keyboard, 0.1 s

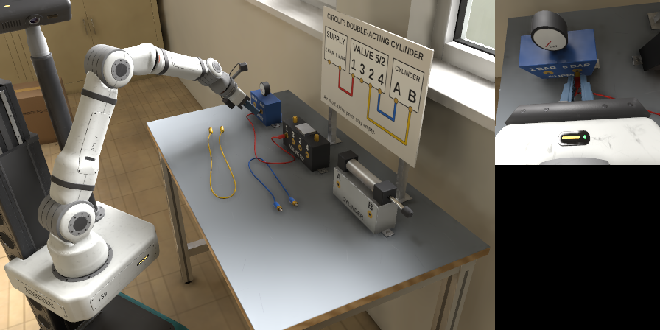R -20 709 1450, 61 75 25, 39 -1 -92, 12. Base. Camera 765, -3 54 84, 100 6 0

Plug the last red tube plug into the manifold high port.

> d3 w1 x11
